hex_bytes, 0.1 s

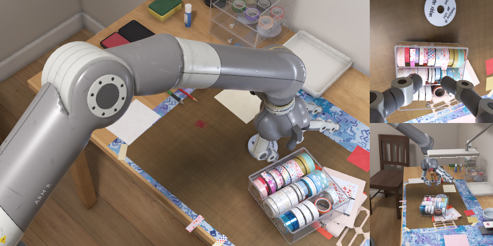R 226 1003 672, 18 98 4, 85 -18 50, 25, tips 0 -25 176, 30 124 157, 0 23 178, -30 124 157. Camera 1170, 1 80 60, 100 -1 0

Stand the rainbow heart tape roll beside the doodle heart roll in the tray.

done
